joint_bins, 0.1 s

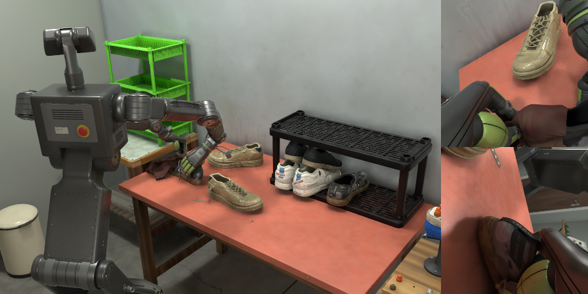R joints 69 41 -118 49 -29 79 -5, 438 -280 36, 21 53 -82, -93 37 0, 34, tips 25 27 123, 19 78 125, 4 73 126, -12 65 121, -28 69 109. L joints 61 -19 -89 29 72 -32 16, 532 -221 68, -15 -20 -97, -80 60 0, 0, tips 10 -38 124, 22 -50 126, 4 -54 128, -13 -48 122, -28 -49 109. Torso joints 457. Base. Camera -1456 -848 1024, 89 20 -40, 19 -98 -5

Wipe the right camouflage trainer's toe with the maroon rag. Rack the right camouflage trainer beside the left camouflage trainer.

128 128 128 128 128 128 128 50 128 128 128 128 128 128 128 128 128 128 128 128 128 128 128 127 129 130 127 130 128 124 0 128 128 128 128 128 128 128 128 128 128 128 128 128 128 128 128 128 128 128
